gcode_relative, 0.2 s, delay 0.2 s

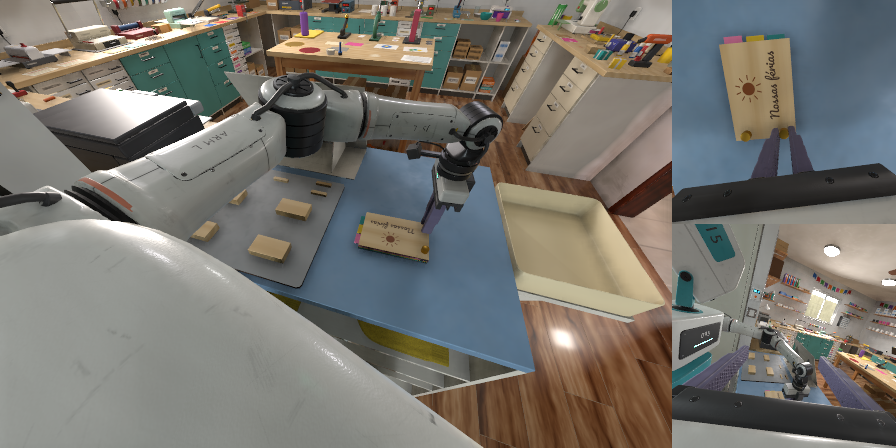R 425 -227 451, 2 100 -7, 99 0 16, 128. L 571 53 37, 0 0 -100, 93 37 0, 17. Base. Head 34 50. Camera 134 43 476, 54 36 -76, 55 -83 0

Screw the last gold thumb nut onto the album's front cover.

T2 G91 G1 X-0.3 Y0.4 Z0.0 A0.0 B0.0 C-25.0 S9.1
